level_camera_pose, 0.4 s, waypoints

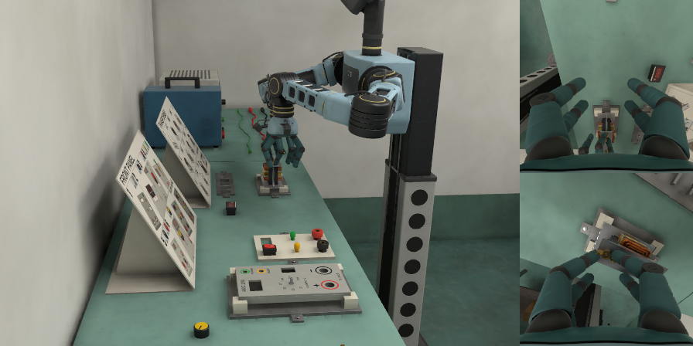R 65 524 1750, 0 100 0, -51 0 86, 14, tips 19 -16 131, 19 15 132, -19 27 131, -19 -27 131. L 68 474 1555, 0 100 0, -100 0 -9, 55, tips 19 36 131, 19 -35 131, -19 -35 131, -19 36 131. Base. Camera 635, 0 31 95, 100 -1 0
R516631688500600500449500586014t500500500i500500500m500500500r500500500 L517619639500600500400500491055t500500500i500500500m500500500r500500500 B500500500

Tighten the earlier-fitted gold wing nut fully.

R516630688501600500431500572040t499488500i500514499m500501500 L517618639500600500400500491056r500501500
